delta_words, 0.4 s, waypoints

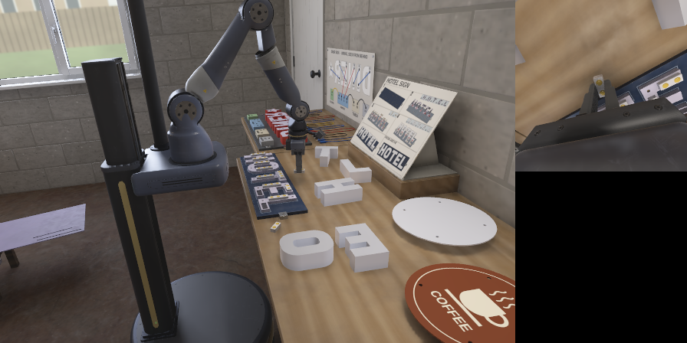R 120 493 1195, 0 100 0, -15 0 -99, 15. Base. Camera 540, -3 38 92, 100 7 0

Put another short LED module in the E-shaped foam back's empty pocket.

R left 49 up 15 near 84 cw 33 close 7 B500500500
